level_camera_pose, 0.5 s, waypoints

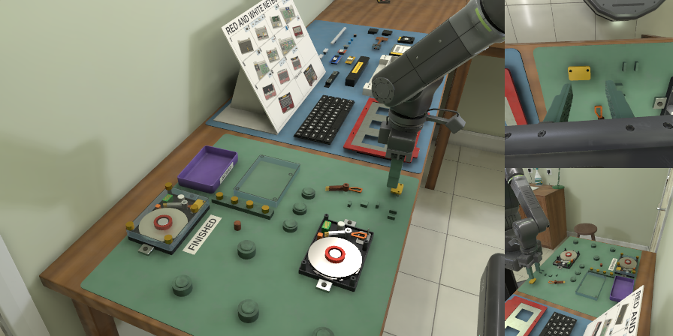R 287 561 736, 0 100 -1, -37 -1 -93, 44. Base. Camera 616, -1 59 81, 100 2 0
R572640434500600499463499407044 B500500500

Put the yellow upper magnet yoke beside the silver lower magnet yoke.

R574643437500600500458500409044
